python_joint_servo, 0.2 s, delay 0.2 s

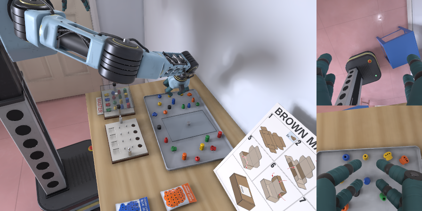R joints 75 58 -101 83 114 -49 25, 522 -245 74, 13 49 -86, 97 -26 0, 22, tips 19 -19 131, 19 19 131, -19 19 131, -19 -19 131. L joints 108 117 -97 125 -92 102 -14, 277 478 247, 0 0 -100, 93 -38 0, 112, tips 19 66 131, 19 -66 131, -19 -66 131, -19 66 131. Torso joints 729. Base. Camera 99 -921 660, 34 68 -65, 90 -45 1
right.servo_j([1.314, 1.012, -1.755, 1.451, 1.993, -0.856, 0.445])
right.gripper.move(0.022)
right.move_thumb(0.019, -0.019, 0.131)
right.move_index(0.019, 0.019, 0.131)
right.move_middle(-0.019, 0.019, 0.131)
right.move_ring(-0.019, -0.019, 0.131)
left.servo_j([1.893, 2.042, -1.695, 2.184, -1.599, 1.789, -0.242])
left.gripper.move(0.112)
left.move_thumb(0.019, 0.066, 0.131)
left.move_index(0.019, -0.066, 0.131)
left.move_middle(-0.019, -0.066, 0.131)
left.move_ring(-0.019, 0.066, 0.131)
torso.move(0.729)
base.move(0.000, 0.000, 0.000)

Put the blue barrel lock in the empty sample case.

right.servo_j([1.304, 1.010, -1.764, 1.454, 1.992, -0.840, 0.439])
